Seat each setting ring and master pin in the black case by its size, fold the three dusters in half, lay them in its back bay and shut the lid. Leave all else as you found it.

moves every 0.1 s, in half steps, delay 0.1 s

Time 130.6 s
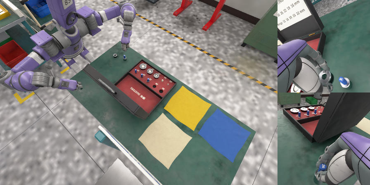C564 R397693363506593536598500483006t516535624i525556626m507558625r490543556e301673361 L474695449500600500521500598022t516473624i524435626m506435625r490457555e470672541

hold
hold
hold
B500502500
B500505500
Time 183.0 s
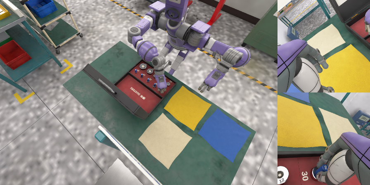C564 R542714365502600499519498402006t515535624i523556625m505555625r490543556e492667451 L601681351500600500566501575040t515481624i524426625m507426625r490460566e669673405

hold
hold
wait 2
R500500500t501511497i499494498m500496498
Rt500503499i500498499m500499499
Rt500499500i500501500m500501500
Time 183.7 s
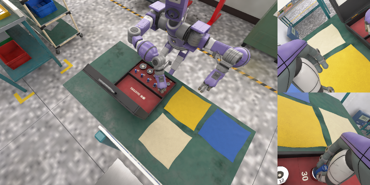C564 R542714365502600499519498402006t515534624i524556625m505555625r490543556e492667451 L601681351500600500566501575040t515481624i524426625m507426625r490460566e669673405

Rt500499500i500501500m500501500
Rt500498500i499502500m500502500
Rt500498500i500502500m500503500
Rt500494500i500508500m500509500r500499502
Rt500491500i500511500m500512500r500499505
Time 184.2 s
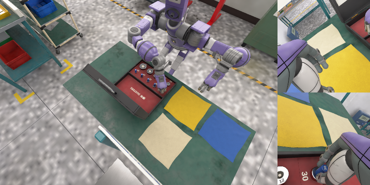C564 R542714365502600499519498402011t515532624i523559625m505558625r490543556e492667451 L601681351500600500566501575040t515481624i524426625m507426625r490460566e669673405

Rt500494500i500509500m501509500r500499505
Rm501505500r500499505
Rr500499505
Rr500499505
hold
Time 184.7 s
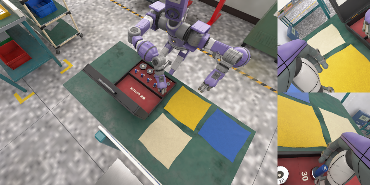C564 R542714365502600499519498402030t515524624i524569625m506569625r490541563e492667451 L601681351500600500566501575040t515481624i524426625m507426625r490460566e669673405

hold
R500492500
R500458500
R500424500
R500410500
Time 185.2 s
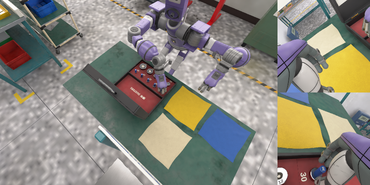C564 R541710365502600499518498402030t515524624i524569625m506569625r490541566e492665451 L601681351500600500566500575040t515481624i524426625m507426625r490460566e669673405

R500416500e513454502 Le500502500
R502452500
R502486500
hold
hold
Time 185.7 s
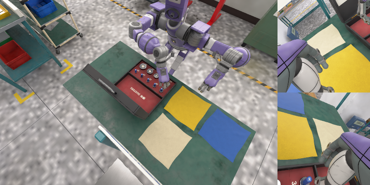C564 R542694365502600499519498402030t515524624i524569625m506569625r490541566e494657451 L601681351500600500566501575040t515481624i524426625m507426625r490460566e669673405

hold
Rt500495501i500506501m500503500r500499502
Rt500484502i500518502m500513502r500498515
Rt500472501i498526501m499523502r499510540
Rt501470498i497525498m498529500r497550553
Rt501478497i498519497m498523499r498566539
Rm499515498r499554514
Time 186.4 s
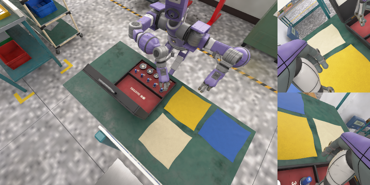C564 R542695365502600499519498402080t515499626i522595627m505592627r489551608e494657451 L601681351500600500566501575040t515481624i524426625m507426625r490460566e669673405

Rt500496499r500522499
Rr500508498
hold
Lt500504501i499494502m500497501r500500502
Lt500514502i499485503m499488502r499501516
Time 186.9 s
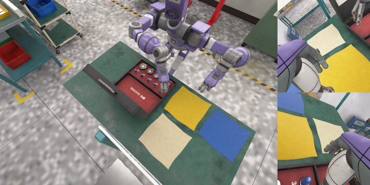C564 R542695365502600499519498402096t515488623i521606624m504606626r488606622e494657451 L601681351500600500566501575040t515481624i524426625m507426625r490460566e669673405

Lt500524500i498475500m498478501r498487542
Lt500526498i498476497m498475500r498457553
Li498484497m498479498r498433537
Lt500509498r499451514
Lr500477500
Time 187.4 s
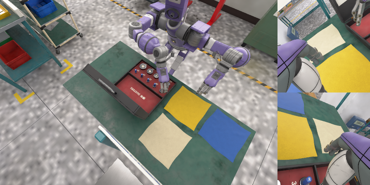C564 R542695365502600499519498402096t515488623i521606624m504606626r488606622e494657451 L601681351500600500566501575096t515511624i522395624m504397626r488410624e669673405

Lr500490498
R496500503t500503501i500493501m500497500r500497500 L496500501500502500500t500493501i500503501m500504500r500501499
R486500511500498500500t500508501i500488501m500491500r500491500 L483502507500506500500t500487501i500508501m500510500r500508499
R471500521500496500500t500511501i500486501m500488500r500488500 L466504516500512500500t500485501i500511501m500513501r500511500
R457500532500494500500t500512500i500488500m500488500r500488500 L449504523500518500500t500488500i500512500m500513500r500512500
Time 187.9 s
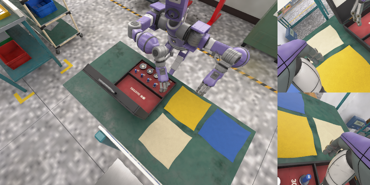C564 R540695367502600499520498402090t515493624i521596626m504601625r488600622e493658452 L598681352500600500569500573086t515502624i521401626m504401625r488403621e668673404

R446498542500492500500t500512500i500489500m500488500r500488500 L436504527500522500500t500488500i500511500m500512500r500512500
R437498547502490500500t500512500i500489500m500488500r500488500 L427506533500526500500t500487500i500511500m500512500r500512500
R434498550502490502500t500514500i500489500m500488500r500488500e444506552 L423508536500528500500t500488500i500511500m500512500r500512500
R430500553500490502500t500512500i500495500m500488500r500488500e445504556 L417508537500530500500t500496500i500511500m500511500r500505500
R432500554500488500500t500509500i500495500m500495500r500495500e449510558 L417506537500530500500t500498500i500505500m500505500r500505500
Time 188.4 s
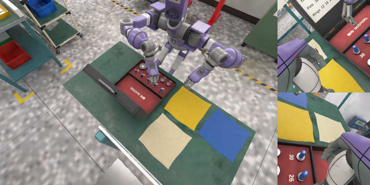C564 R524694379501600499527498404052t515513624i521578626m504581626r488581622e479660463 L580683361500600500583500555049t515484624i521419626m504420625r488421622e662672397

R432500554502488500500t500502500m500495500r500496500e453514559 L419508536500530500500t500498500i500505500m500504500r500503500
R432498552502490500500t500498500i500499500m500499500 L421508536500530500500t500497500
R430498553502490500500t500503499i500497499m500497499 L419508536500530502500t500497500i500504500
R430498553502490500500t500502500i500499500m500499500 L417506537500530502500t500499500i500501500e441496464
R434500552502490502500t500505500i500496500m500498500 L419506536500530500500e437492466
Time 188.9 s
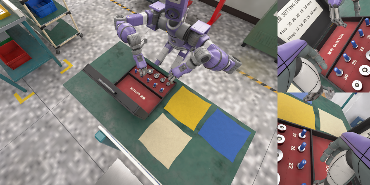C564 R505694393502600499537498407041t515518624i521574625m505575625r488575622e466664480 L557685371500600500596500529040t515481625i521426626m504426625r488425622e648671386

R432498552500490502500t500510498i500494499m500496499 L417508537500530500500
R430500553500490500500t500499500i500501500m499500500 L417508537500530500500
R430500553502488500500 L419508536500528500500
R432498552502488500500t500494501e485506555 L419508536500528500500
R432498552500490500500m500501500 L419508536500530502500
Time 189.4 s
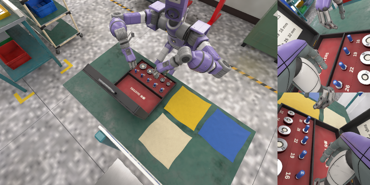C564 R486694408501600500547499412039t515520624i521574625m504574625r488575622e459668496 L535687381500600500600500502040t515481625i521426626m504426625r488425622e628670378

R430498553500490502500 L419506536500530502500e417498488
R432500552502490502500 L419506534500528500500e418492494
R432498552502490500500 L417506537500530500500
R434496552500490500500 L419508536500530502500
R432502552500490502500 L419510536500530500500
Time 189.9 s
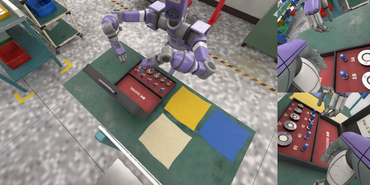C564 R467693422501600500555499416040t515519624i521574625m504575625r488575622e457670509 L512689391500600500596500473040t515481625i521426626m504426625r488425622e605669375

R434498550500490502500 L423506536500528500500
R441500545502490500500 L431506532500524502500
R450500539502492500500e501498518 L442506526500520502500
R464500529e500494512 L456504518500516500500
R475498521500496502500 L470502513500512500500
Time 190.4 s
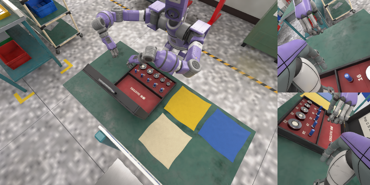C564 R452693435500600500562499421040t515519624i521574625m504575625r488575622e456671515 L494690399500600500588500452040t515481625i521426626m504426625r488425622e582670379

R487500508 L485502507
R496498501
hold
hold
hold
B500501500
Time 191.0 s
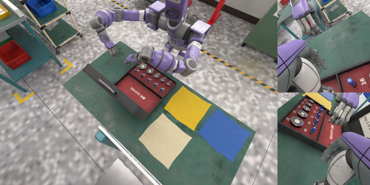C564 R449693436500600500563500422040t515519624i521574625m504575625r488575622e456671516 L491691400500600500586500448040t515481625i521426626m504426625r488425622e578670380

B500504500
B500506500
B500508500
B499511500
B499514500
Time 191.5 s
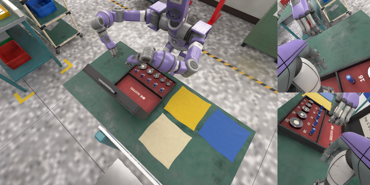C564 R452693434500600500563500422040t515519624i521574625m504575625r488575622e459671514 L493691398500600500586500448040t515481625i521426626m504426625r488425622e580670378

B499516500
B500517500
B500519500
B499521500
B499524500
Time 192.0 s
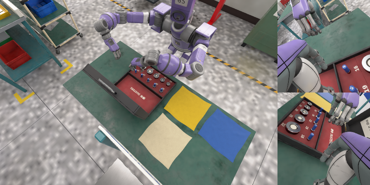C564 R458693429500600500563500422040t515519624i521574625m504575625r488575622e465671509 L500691393500600500586500448040t515481625i521426626m504426625r488425622e586670373

B499526500
B499527500
B499529500
B498531500
B498532500
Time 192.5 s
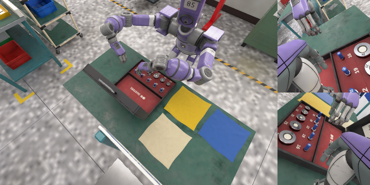C564 R470693419500600500563500422040t515519624i521574625m504575625r488575622e476671500 L512691383500600500586500448040t515481625i521426626m504426625r488425622e597670364

B499534500
B499535500
B499536500
B498537500
B498538500
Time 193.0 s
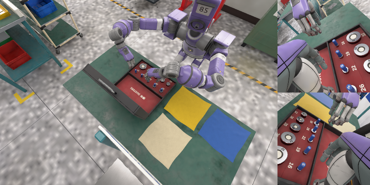C564 R485693407500600500563500422040t515519624i521574625m504575625r488575622e491671488 L527691371500600500586500449040t515481625i521426626m504426625r488425622e612670353

R502500500 B498539500
B499539500
B499539500
B499539500
B498541500
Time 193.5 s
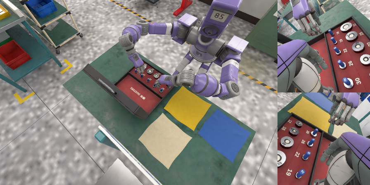C564 R502693394500600500563500422040t515519624i521574625m504575625r488575622e507671475 L543691358500600500586500449040t515481625i521426626m504426625r488425622e628670339

B498541500
B498540500
B498540500
L500500500 B499539501
B499539501
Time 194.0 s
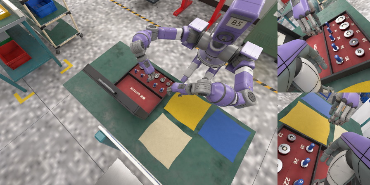C564 R519693380500600500563500422040t515519624i521574625m504575625r488575622e524671461 L561691344500600500586500449040t515481625i521426626m504426625r488425622e646670325

B499538500
B498537499
B498535500
B499534500
B499534500
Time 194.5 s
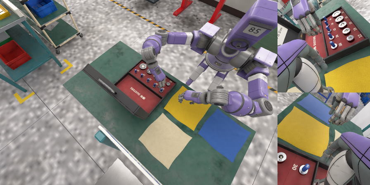C564 R536693366500600500563500422040t515519624i521574625m504575625r488575622e543671446 L578691330500600500586500449040t515481625i521426626m504426625r488425622e665670310

B499533500
B498531500
B499530500
B499528500
B499526500
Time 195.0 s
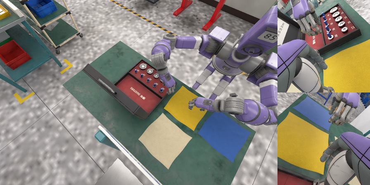C564 R548693356500600500563500422040t515519624i521574625m504575625r488575622e554671437 L590691320500600500586500449040t515481625i521426626m504426625r488425622e676670301

B499524500
B499522500
B499520500
B499518500
B499516500
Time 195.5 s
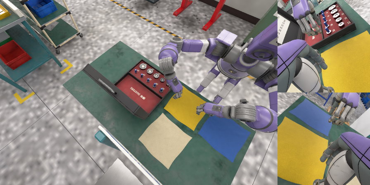C564 R558693349500600500563500422040t515519624i521574625m504575625r488575622e564671429 L600691313500600500586500449040t515481625i521426626m504426625r488425622e686670293

B500513500
B500511500
B500509500
B500506500
B500504500
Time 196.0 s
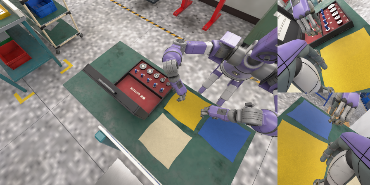C564 R563693344500600500563500422040t515519624i521574625m504575625r488575622e570671424 L605691308500600500586500449040t515481625i521426626m504426625r488425622e692670288

hold
hold
hold
R497510494500498500500 L491510497500502500500
R492520487500496500500 L485522495500504500500
R488532480500494500500 L476534492500508500500
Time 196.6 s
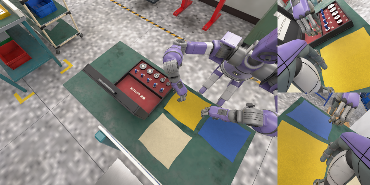C564 R563693344500600500564500423040t515519624i521574625m504575625r488575622e570671424 L604691308500600500586500448040t515481625i521426626m504426625r488425622e691671288

R486538476500492500500 L470540491500510500500
R483544472500490500500 L463548488500510500500
R480548469500488500500 L459552487498510500500
R480550469500488500500 L459552487498512500500
R481552471500488500500 L461554488500512500500
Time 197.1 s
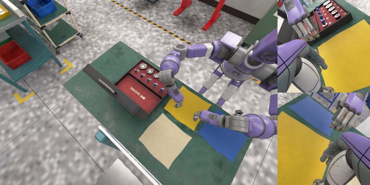C564 R559704337500600500570500428040t515519624i521574625m504575625r488575622e571675415 L596703305500600500581500441040t515481625i521426626m504426625r488425622e683676292

R483554474500490500500 L466558490500510502500
R488556478500494502500 L472560491498508502500
R494550487500496502500 L483552495498504500500
R497544496e502512498 L492548499
R500534500 L498536498
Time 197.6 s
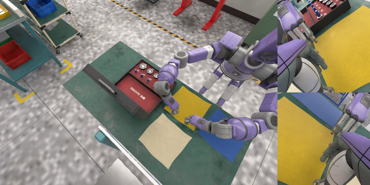C564 R555719331500600500575500434040t515519624i521574625m504575625r488575622e573680405 L588718303500600500575500434040t515481625i521426626m504426625r488425622e674682298

R500522500 L500526500e504504497
R500512500 L500514500e504500497
hold
hold
hold
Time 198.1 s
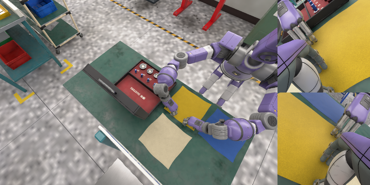C564 R555724331500600500575500434040t515519624i521574625m504575625r488575622e573682405 L587724303500600500575500434040t515481625i521426626m504426625r488425622e675684298

R500502500 L500500500
R500504500 L500504500
R500506500 L500506500
R500506500 L500506500
R500506500 L500508500
R500508500 L500510500
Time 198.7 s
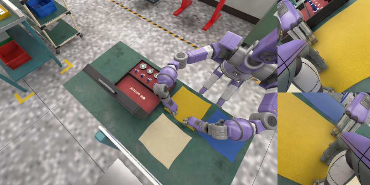C564 R555725331500600500575500434040t515519624i521574625m504574625r488575622e573682405 L587725303500600500575500434040t515481625i521426626m504426625r488425622e675685298

hold
Rt500501500 Lt500499500
Lm500499500
hold
Rm501500501
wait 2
Rt500505500i500495500m500495500r500495500 Lt500495500i500505500m500504501r500505500
R502508498 L498508500m500504500
Ri500495500m500495500r500495500 L496508503t500494500m500505500r500505500
R504508497t500501500i500495500m500495500r500495500 L496510503t500494500i500506500m500506500r500505500
R503508495i500495500m500499500r500495500 L496510503i500506500m500505500r500505500
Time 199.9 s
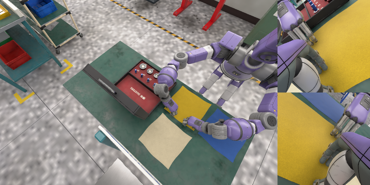C564 R556725330500600500575500434037t515519625i521569625m504572626r488570622e573682405 L587725303500600500576500434036t515479625i521428626m504429625r488430622e674685299

R503508495i500495500r500495500 L496508503t500498500i500507500m500505500r500505500
R504508497i500495500r500495500 L496510503i500508499m500505500r500505500
R503508495i500494500r500495500 L496510503i500508499m500505500r500505500
R503508495i500494500r500495500 L496508501i500508499m500505500r500505500
R503508495i500493500r500495500 L496508501t501497499m500506500r500505500
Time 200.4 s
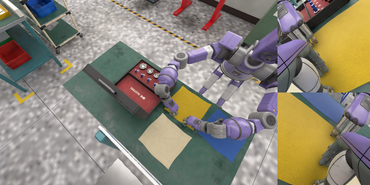C564 R557725329500600500575500434035t515517625i521563626m504570625r488563622e573683405 L586725304500600500576500434029t514480625i521435626m504437626r488437622e673685299

R504508497i500493500r500495500 L496510501i500502499m500506500r500505500
R504508497i500493499r500495500 L496510501m500506499r500505500
R502510498i500492499r500495500 L498508500m500503500r500505500
R502508498t500503500i500495499m500499500r500499500 L498508500t501488498i500505499m500502499r500502500
R502508500t500513498i499492497m500497499r500502500 L498508500t502478495i500511497m501505497
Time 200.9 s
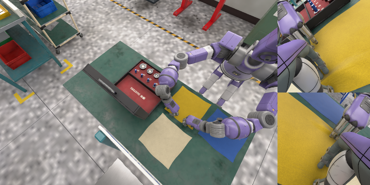C564 R558725328500600499575500434030t515519625i521556626m504571625r488555622e573683404 L585725305500600500575500434024t515479624i521438625m504443626r488445622e672685300

Rt501523495i499488495m500493498r500502500 Lt502473492i499515496m501507497
Rt502529492i498484493m500492498 L500508498t502479493i499512496m500507497r500501500
R502508498t503525492m500493498r500498500 Lt501486495i500509497m500506498r500503500
Rt502519494i499490496m500494499r500497500 L500508498t502485494i500510496m500506498
Ri501490496r500496500 Lt502485494i500511496m500505499r500503500
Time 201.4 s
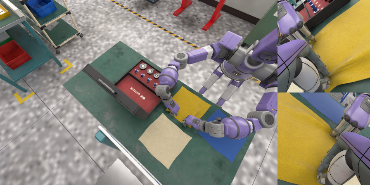C564 R558725328500600500575500434002t515537621i519545622m504563623r488556622e573683404 L584725305500600500575500434000t516462621i520446623m504448623r488447622e672685300

Rt503515495i501489496m500497500 Lt502484494i499512496m500506499r500503500
Rt504517494i502488495m500496500r500496500 Lr500503500
Ri500487494m500496500 Lt502482493i499512495m501506498r500503500
Rt504517493m500496499r500496500 Lt502481493i499513495m501506498
hold
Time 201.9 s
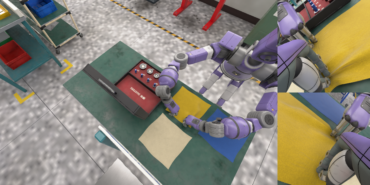C564 R558725328500600500575500434000t513540621i520545624m504557623r488550622e573683404 L584725305500600500575500434000t516462622i521447624m504451624r488451622e672685300

Rt505516494m500498500r500497500 Lm500507497
Rt505516494 Lt502480492i498514495
Lm501507497
Rt506516494m500498500 Lt501479492
Li496514494m501506498
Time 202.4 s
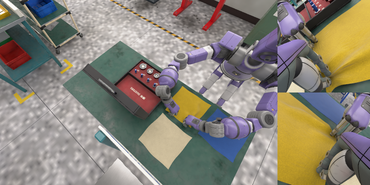C564 R558725328500600500575500434000t512541621i521545624m504554623r488547622e573683404 L584725305499600500576500435000t517463623i523449625m504454623r488453622e672685301

Rt503498504i500502501m500500503 Lt500477491
Rt503498503m500499502 Li497515494
Rt504501503m500498502 Lm500506497
Rt504503501m500496501
Rt503504500m500495500 Lt500476490m500506497
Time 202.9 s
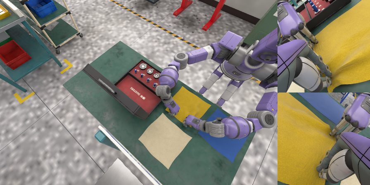C564 R558725328500600500575500434000t512541624i521548625m504552625r488547622e573683404 L584725305499600500576501435000t518463624i526450625m504455624r488453622e672685301

Rt503506500m500495500
Rt504511496i499493497m500497498
Rt505521491i498488494m501494496
Rt506529487i498484492m501491495
R500506500t505520493i500491496m501497498r499505500
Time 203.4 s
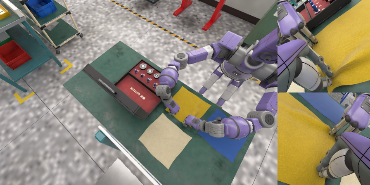C564 R558725328500600500575500434000t512543625i520548625m504549625r488547622e573683404 L584725305499600500576500435000t518463624i527451625m503456624r488453622e672685301

R500504500t504498499i501506500m500511500r499514501
R500500498t503479500i501521501m500524502r499522500
R500496500t504477500i500524500m500520501r500523501
R498494502500500498500t503472500i500522500m500519500r501513499
R496494503497500496500t500488500i500510500m501513498r501508499
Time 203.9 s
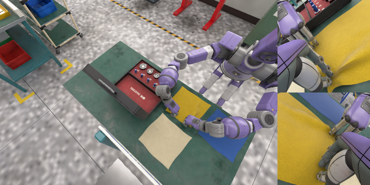C564 R558724329500600500575500434028t515526624i521569625m504570626r487570623e573683404 L584725305500600500576500435000t518463624i527451625m503456624r488453622e672685301

R494498503497500496500t499496500i500503500m500504499
R494500503497500496500i500499500m500499500
Ri500499500m500496501
hold
Rm500499500
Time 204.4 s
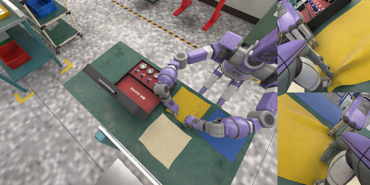C564 R557724329503600498575497434041t515519624i521574625m504576625r487575622e573683405 L584725305500600500576500435000t518463624i527451625m503456624r488453622e672685301

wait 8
R500502500
R500506500
R500508500
R500508500
R500508498
